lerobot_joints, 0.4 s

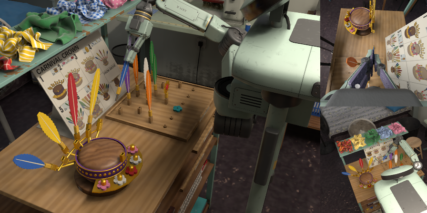R joints 79 102 -69 85 -43 98 110, 672 -163 274, 5 61 -79, 100 -1 6, 1. Torso joints 606. Base. Camera 54 896 874, 35 -76 -56, -91 -42 1
{"j1.pos": 78.8, "j2.pos": 101.8, "j3.pos": -69.0, "j4.pos": 84.7, "j5.pos": -42.7, "j6.pos": 98.2, "j7.pos": 109.7, "grip.pos": 1, "t1.pos": 605.6, "forward.pos": 0.0, "left.pos": 0.0, "turn_left.pos": 0.0}

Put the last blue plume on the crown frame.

{"j1.pos": 76.1, "j2.pos": 98.3, "j3.pos": -70.2, "j4.pos": 91.7, "j5.pos": -39.4, "j6.pos": 90.4, "j7.pos": 116.0, "grip.pos": 0, "t1.pos": 605.7, "forward.pos": 0.0, "left.pos": 0.0, "turn_left.pos": 0.0}
